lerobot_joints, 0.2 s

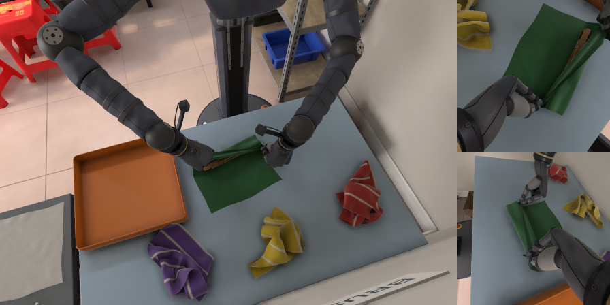R joints 68 63 -99 98 103 -47 -22, 423 -261 76, -39 -1 -92, 57 78 -25, 0, tips 15 39 125, 24 50 126, 8 51 127, -10 43 56, -22 42 51. L joints 45 6 -62 68 55 -83 33, 452 -45 29, -67 -1 -74, -69 37 62, 0, tips 15 -41 125, 24 -46 124, 7 -49 126, -10 -43 56, -22 -42 51. Torso joints 766. Base. Camera 829 -262 847, -44 10 -89, 28 96 -3
{"right_j1.pos": 68.4, "right_j2.pos": 62.8, "right_j3.pos": -99.5, "right_j4.pos": 97.7, "right_j5.pos": 102.5, "right_j6.pos": -47.0, "right_j7.pos": -22.2, "right_grip.pos": 0, "right_thumb_x.pos": 15.1, "right_thumb_y.pos": 38.7, "right_thumb_z.pos": 125.4, "right_index_x.pos": 24.0, "right_index_y.pos": 49.7, "right_index_z.pos": 125.6, "right_middle_x.pos": 7.7, "right_middle_y.pos": 50.7, "right_middle_z.pos": 126.8, "right_ring_x.pos": -10.3, "right_ring_y.pos": 42.7, "right_ring_z.pos": 55.9, "right_little_x.pos": -21.6, "right_little_y.pos": 41.7, "right_little_z.pos": 51.1, "left_j1.pos": 44.7, "left_j2.pos": 5.9, "left_j3.pos": -62.2, "left_j4.pos": 67.8, "left_j5.pos": 54.8, "left_j6.pos": -82.8, "left_j7.pos": 33.3, "left_grip.pos": 0, "left_thumb_x.pos": 14.6, "left_thumb_y.pos": -40.6, "left_thumb_z.pos": 124.7, "left_index_x.pos": 24.3, "left_index_y.pos": -46.4, "left_index_z.pos": 124.4, "left_middle_x.pos": 7.2, "left_middle_y.pos": -48.7, "left_middle_z.pos": 126.5, "left_ring_x.pos": -10.0, "left_ring_y.pos": -42.9, "left_ring_z.pos": 55.9, "left_little_x.pos": -22.1, "left_little_y.pos": -42.1, "left_little_z.pos": 50.7, "t1.pos": 765.5, "forward.pos": 0.0, "left.pos": 0.0, "turn_left.pos": 0.0}

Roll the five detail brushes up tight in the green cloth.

{"right_j1.pos": 69.7, "right_j2.pos": 59.0, "right_j3.pos": -100.5, "right_j4.pos": 93.2, "right_j5.pos": 100.7, "right_j6.pos": -50.1, "right_j7.pos": -13.0, "right_grip.pos": 0, "right_thumb_x.pos": 16.1, "right_thumb_y.pos": 54.2, "right_thumb_z.pos": 119.9, "right_index_x.pos": 21.9, "right_index_y.pos": 44.0, "right_index_z.pos": 123.5, "right_middle_x.pos": 5.9, "right_middle_y.pos": 42.2, "right_middle_z.pos": 122.5, "right_ring_x.pos": -10.6, "right_ring_y.pos": 43.1, "right_ring_z.pos": 55.7, "right_little_x.pos": -21.2, "right_little_y.pos": 41.7, "right_little_z.pos": 51.0, "left_j1.pos": 44.8, "left_j2.pos": 6.0, "left_j3.pos": -62.1, "left_j4.pos": 67.6, "left_j5.pos": 54.9, "left_j6.pos": -82.9, "left_j7.pos": 33.0, "left_grip.pos": 0, "left_thumb_x.pos": 16.0, "left_thumb_y.pos": -53.0, "left_thumb_z.pos": 119.9, "left_index_x.pos": 22.3, "left_index_y.pos": -42.0, "left_index_z.pos": 123.0, "left_middle_x.pos": 5.7, "left_middle_y.pos": -41.2, "left_middle_z.pos": 122.3, "left_ring_x.pos": -9.7, "left_ring_y.pos": -43.2, "left_ring_z.pos": 55.6, "left_little_x.pos": -21.7, "left_little_y.pos": -42.1, "left_little_z.pos": 50.6, "t1.pos": 765.5, "forward.pos": 0.0, "left.pos": 0.0, "turn_left.pos": 0.0}
